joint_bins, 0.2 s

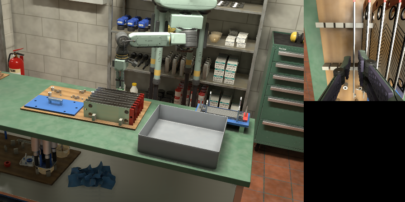R joints 5 110 95 81 70 89 -155, 626 -421 135, 0 0 -100, 94 -35 0, 15. Torso joints 602. Base. Camera 2414 -536 870, -90 14 -42, 13 99 7

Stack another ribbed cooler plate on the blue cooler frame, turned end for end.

127 124 132 132 132 123 128 31 128 128 128 128
